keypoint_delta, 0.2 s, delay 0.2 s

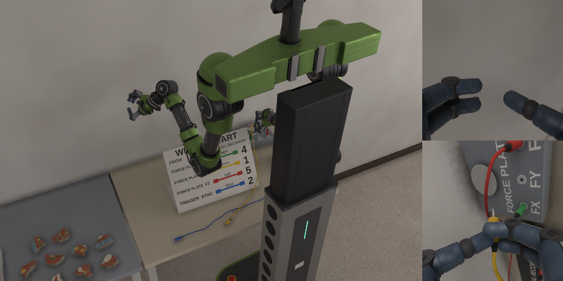R 194 1348 1715, -44 76 49, 16 60 -78, 0, tips 0 -7 129, 12 -1 127, -12 12 132. L -399 1055 1505, -77 35 53, -22 63 -74, 22, tips 0 20 129, 12 -19 131, -12 -19 130. Base. Camera 1487, -2 65 76, 100 3 0

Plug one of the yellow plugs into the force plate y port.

R528515542463507443460497438t500505498i500501500m500485490 L500500500501497504499503497t500501500i500500500m500499500 B500500500
